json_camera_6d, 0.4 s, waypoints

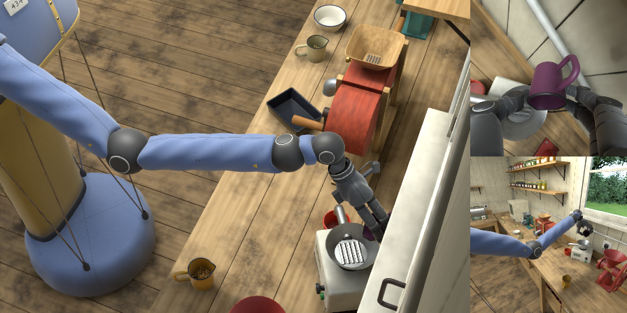R 349 171 1644, 52 72 46, 27 37 -89, 59, tips 0 -44 176, 15 37 178, -15 38 178. Camera 2586, -5 -60 -80
{"arm": {"position": [0.349, 0.171, 1.644], "rotation": [0.811, -0.585, 0.010, 0.275, 0.366, -0.889], "gripper": 0.059, "thumb": [0.000, -0.044, 0.176], "index": [0.015, 0.037, 0.178], "middle": [-0.015, 0.038, 0.178]}}

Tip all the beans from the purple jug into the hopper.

{"arm": {"position": [0.347, 0.175, 1.649], "rotation": [0.806, -0.591, -0.036, 0.229, 0.367, -0.902], "gripper": 0.044, "thumb": [0.000, -0.021, 0.171], "index": [0.015, 0.018, 0.174], "middle": [-0.015, 0.021, 0.174]}}
